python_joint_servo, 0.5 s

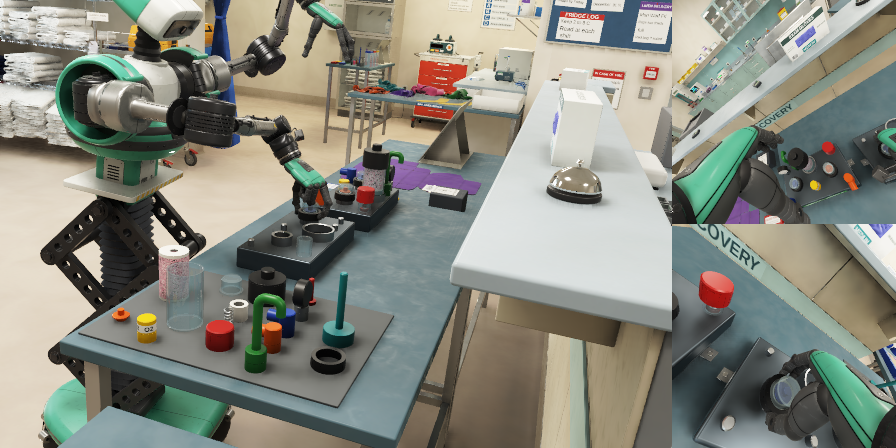R joints 96 18 -101 107 52 -87 105, 462 31 77, -1 1 -100, 98 -20 -1, 51, tips 17 15 124, 24 82 125, 6 82 125, -10 42 56, -22 42 51. L joints 117 60 -59 107 87 -109 44, 426 252 447, 0 1 -100, -100 0 0, 96, tips 15 12 123, 21 -106 124, 4 -106 125, -13 -107 122, -28 -104 102. Torso joints 273. Base. Camera 819 -1459 575, -18 93 -33, 97 21 8
right.servo_j([1.681, 0.319, -1.771, 1.868, 0.906, -1.518, 1.830])
right.gripper.move(0.051)
right.move_thumb(0.017, 0.015, 0.124)
right.move_index(0.024, 0.082, 0.125)
right.move_middle(0.006, 0.082, 0.125)
right.move_ring(-0.010, 0.042, 0.056)
right.move_little(-0.022, 0.042, 0.051)
left.servo_j([2.036, 1.048, -1.033, 1.862, 1.517, -1.897, 0.766])
left.gripper.move(0.096)
left.move_thumb(0.015, 0.012, 0.123)
left.move_index(0.021, -0.106, 0.124)
left.move_middle(0.004, -0.106, 0.125)
left.move_ring(-0.013, -0.107, 0.122)
left.move_little(-0.028, -0.104, 0.102)
torso.move(0.273)
base.move(0.000, 0.000, 0.000)

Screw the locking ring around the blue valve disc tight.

right.servo_j([1.648, -0.030, -1.744, 1.343, 1.294, -1.975, 2.627])
right.gripper.move(0.037)
right.move_thumb(0.017, 0.029, 0.123)
right.move_index(0.023, 0.073, 0.124)
right.move_middle(0.006, 0.073, 0.124)
right.move_ring(-0.010, 0.043, 0.055)
left.servo_j([2.040, 1.045, -1.032, 1.860, 1.518, -1.900, 0.767])
torso.move(0.272)
